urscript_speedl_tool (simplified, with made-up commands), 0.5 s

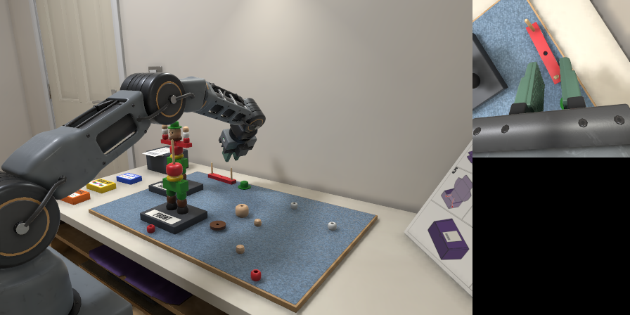R -23 272 1034, -30 74 60, 89 0 45, 22. Base. Camera 382, -1 26 96, 100 2 0

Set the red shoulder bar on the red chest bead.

speedl(in_tool([-0.023, 0.002, 0.030, -0.01, 0.00, 0.01]), a=5)
rq_move(195)
set_base([0.000, 0.000, 0.000])
